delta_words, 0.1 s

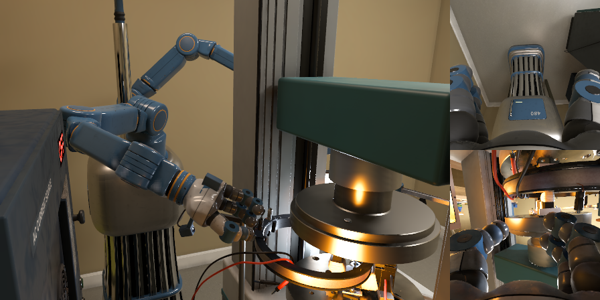R 39 277 573, 89 42 -19, 26 -11 96, 38, tips 0 -31 116, 15 30 117, -15 30 118. L 131 272 1498, 0 100 0, 36 0 -93, 115, tips 0 72 116, 15 -71 117, -15 -71 117. Camera 292, 0 25 97, 100 0 0

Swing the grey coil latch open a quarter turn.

R left 21 up 13 away 34 tipnear 3 tipleft 4 close 10t500503499i500498499m500497499 L right 0
